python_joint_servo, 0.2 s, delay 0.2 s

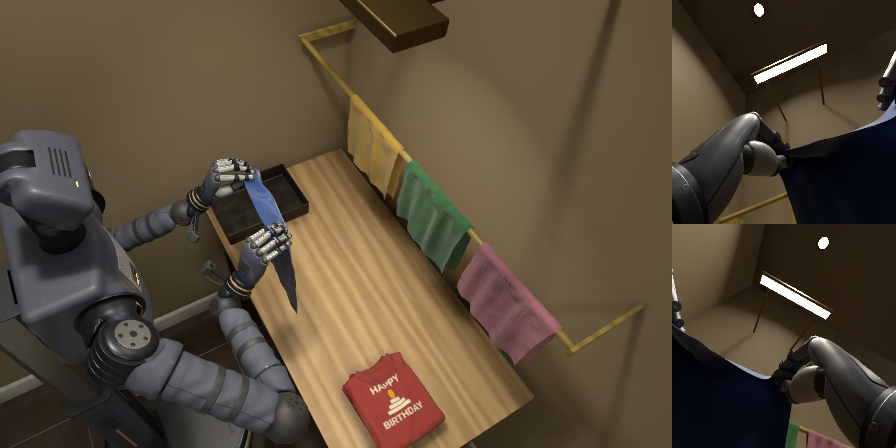R joints 56 42 -100 131 96 88 -80, 454 -73 1310, 97 20 10, -10 -2 99, 0, tips 16 43 123, 21 56 126, 4 55 124, -12 50 122, -28 51 109. L joints -10 12 -16 132 25 15 -18, 462 110 1310, 95 -31 10, 9 -3 -100, 0, tips 14 -39 126, 21 -50 125, 4 -48 126, -12 -47 122, -28 -49 109. Torso joints 881. Base. Camera 194 -693 2248, 33 49 -81, 86 -50 4
right.servo_j([0.976, 0.735, -1.742, 2.287, 1.670, 1.544, -1.389])
right.gripper.move(0.000)
right.move_thumb(0.016, 0.043, 0.123)
right.move_index(0.021, 0.056, 0.126)
right.move_middle(0.004, 0.055, 0.124)
right.move_ring(-0.012, 0.050, 0.122)
right.move_little(-0.028, 0.051, 0.109)
left.servo_j([-0.182, 0.216, -0.287, 2.302, 0.433, 0.267, -0.313])
left.gripper.move(0.000)
left.move_thumb(0.014, -0.039, 0.126)
left.move_index(0.021, -0.050, 0.125)
left.move_middle(0.004, -0.048, 0.126)
left.move_ring(-0.012, -0.047, 0.122)
left.move_little(-0.028, -0.049, 0.109)
torso.move(0.881)
base.move(0.000, 0.000, 0.000)

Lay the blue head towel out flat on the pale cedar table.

right.servo_j([0.884, 0.764, -1.799, 2.233, 1.555, 1.568, -1.309])
right.move_thumb(0.017, 0.054, 0.118)
right.move_index(0.020, 0.045, 0.122)
right.move_middle(0.005, 0.051, 0.123)
left.servo_j([-0.287, 0.233, -0.346, 2.240, 0.382, 0.430, -0.330])
left.move_thumb(0.017, -0.061, 0.117)
left.move_index(0.020, -0.039, 0.121)
left.move_middle(0.005, -0.042, 0.123)
left.move_little(-0.028, -0.050, 0.109)
